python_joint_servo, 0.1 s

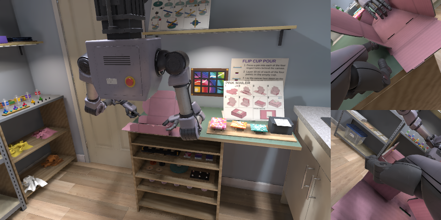R joints -1 9 89 -119 97 83, 330 -101 826, -7 25 -97, -14 96 26, 16, tips 73 73 84, 27 117 119, 5 90 125, -14 87 121, -40 101 104. L joints 18 22 67 -120 95 78, 456 247 830, 0 -5 -100, 7 100 -5, 1, tips 33 -77 90, 30 -142 97, 5 -44 74, -11 -40 66, -27 -37 60. Torso joints 741. Base. Camera -846 -445 1448, 89 28 -36, 29 -96 -4
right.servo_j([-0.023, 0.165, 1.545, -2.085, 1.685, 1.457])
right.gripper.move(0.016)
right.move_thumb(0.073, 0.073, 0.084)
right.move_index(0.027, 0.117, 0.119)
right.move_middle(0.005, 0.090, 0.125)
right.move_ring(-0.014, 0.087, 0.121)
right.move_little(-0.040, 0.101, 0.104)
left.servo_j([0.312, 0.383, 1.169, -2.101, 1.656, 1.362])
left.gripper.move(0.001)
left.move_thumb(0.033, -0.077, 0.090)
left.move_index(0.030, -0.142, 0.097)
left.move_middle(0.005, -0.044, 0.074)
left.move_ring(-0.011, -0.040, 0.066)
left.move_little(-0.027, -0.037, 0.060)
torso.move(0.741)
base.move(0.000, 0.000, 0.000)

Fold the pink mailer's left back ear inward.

right.servo_j([-0.021, 0.157, 1.537, -2.123, 1.695, 1.464])
right.gripper.move(0.001)
right.move_thumb(0.069, 0.076, 0.083)
right.move_index(0.027, 0.118, 0.119)
right.move_middle(0.005, 0.084, 0.125)
right.move_little(-0.039, 0.102, 0.104)
left.servo_j([0.227, 0.410, 1.311, -2.048, 1.637, 1.477])
left.gripper.move(0.000)
left.move_index(0.030, -0.138, 0.103)
left.move_little(-0.028, -0.037, 0.060)
